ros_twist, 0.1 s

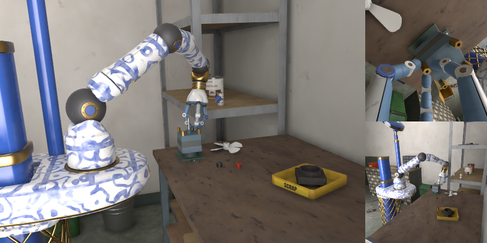R 460 284 118, -20 -22 -96, -90 -34 27, 21, tips 0 -19 146, 16 9 146, -16 10 146. Base. Camera 117 -959 420, 22 95 -21, 97 -24 -5

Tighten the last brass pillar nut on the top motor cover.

twist: {linear: {x: 0.000, y: 0.000, z: 0.000}, angular: {x: 0.00, y: 0.00, z: -0.03}}
gripper: {position: 0.013}
thumb: {thumb_x: 0.000, thumb_y: 0.026, thumb_z: 0.000}
index: {index_x: -0.022, index_y: -0.011, index_z: -0.001}
middle: {middle_x: 0.015, middle_y: -0.011, middle_z: 0.000}
cmd_vel: {linear: {x: 0.000, y: 0.000}, angular: {z: 0.00}}
